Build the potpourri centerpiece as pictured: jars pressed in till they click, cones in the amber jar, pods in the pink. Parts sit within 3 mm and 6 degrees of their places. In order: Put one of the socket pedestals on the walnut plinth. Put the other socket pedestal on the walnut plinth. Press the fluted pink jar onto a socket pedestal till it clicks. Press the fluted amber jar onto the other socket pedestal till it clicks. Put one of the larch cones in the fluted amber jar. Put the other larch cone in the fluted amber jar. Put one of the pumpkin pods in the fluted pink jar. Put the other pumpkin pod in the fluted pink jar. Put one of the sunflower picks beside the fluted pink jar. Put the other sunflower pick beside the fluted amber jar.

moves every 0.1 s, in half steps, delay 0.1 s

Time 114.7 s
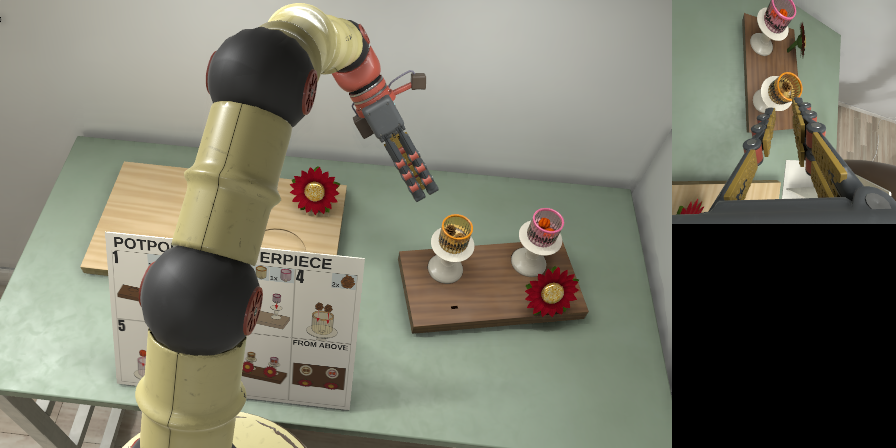C555 R541725434551576461505452413023e484617373

R397502549501506497500
R399510548
R401514549502504499500
R403522548502504499500
R404530546502504499500
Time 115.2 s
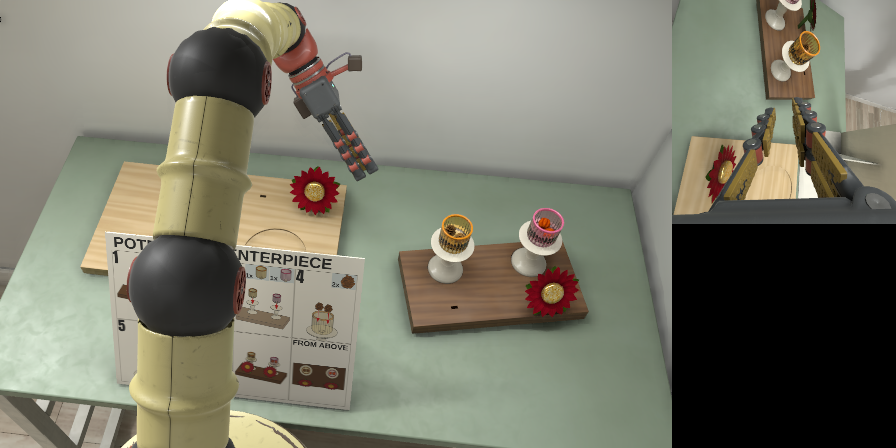C555 R515728447552576460501452412023e472623382

R406540545499504498500
R408544544501504497500
R412550542502504499500
R415550541502504499500
R424550537
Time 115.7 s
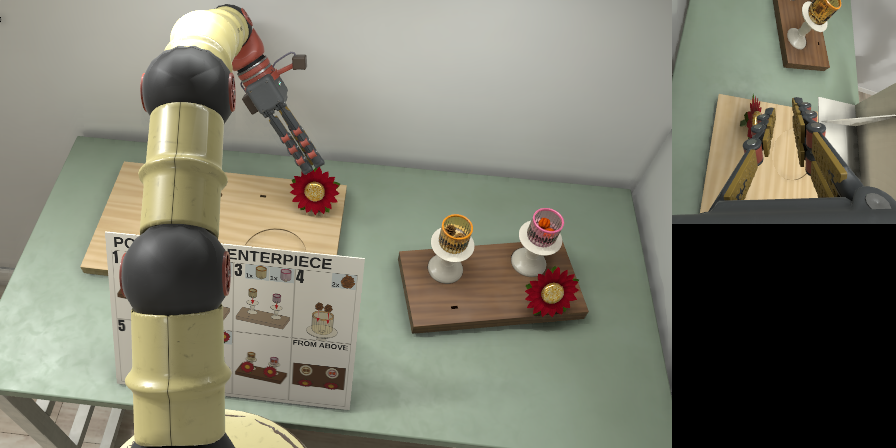C555 R491739459551575458497452412023e460638392

R437546531502502499500
R465536524
R488528514
R504516505
hold
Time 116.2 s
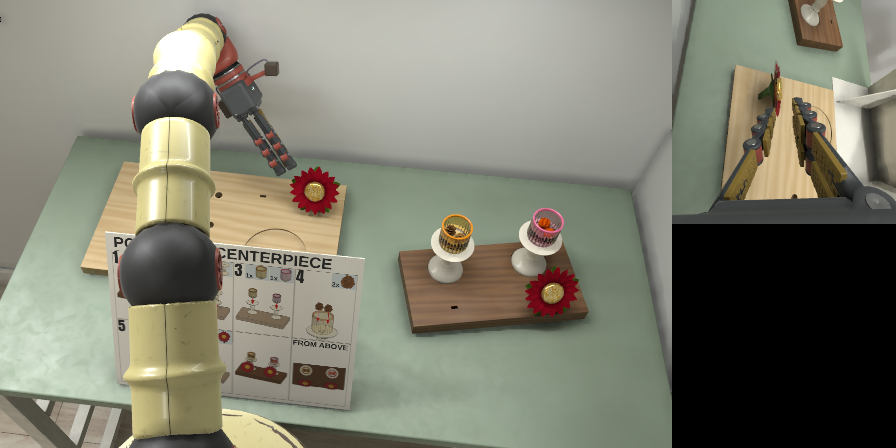C555 R480749466551574457495453412023e453653399

hold
hold
hold
hold
hold
R507496495
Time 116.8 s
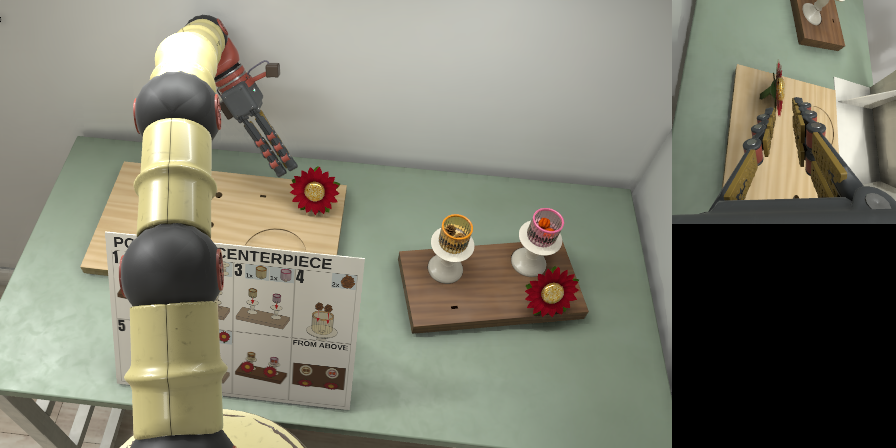C555 R480749466551575458496453412023e453654399

hold
hold
hold
R511512500
R519526503
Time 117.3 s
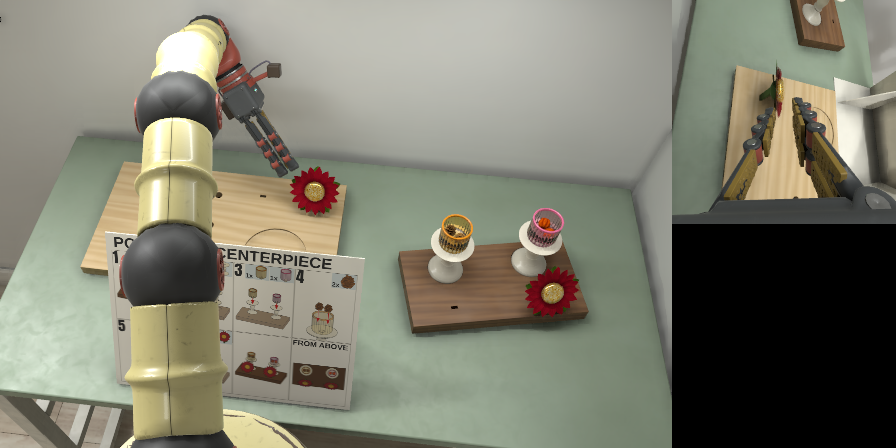C555 R480749466551575458496453412023e453653399

R525534498
R525528493498502501500
R524524485
R522520484498500501500
R515512489
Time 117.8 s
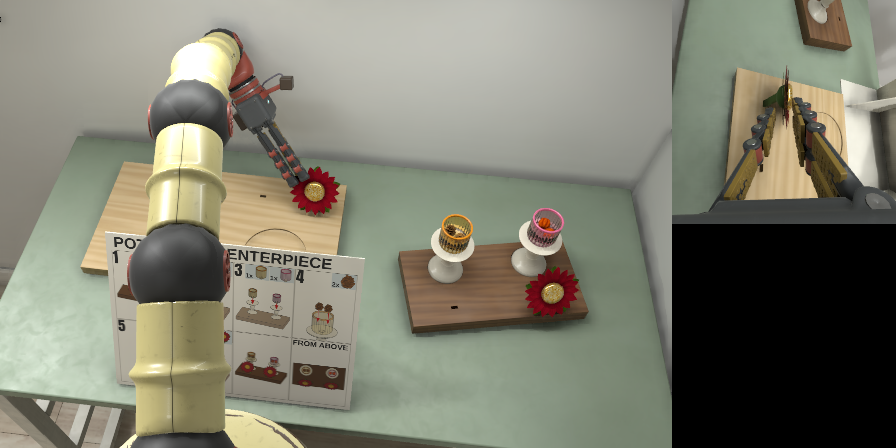C555 R486757465551574456495452413023e456659401

hold
hold
R501496497500500500477
hold
hold
hold
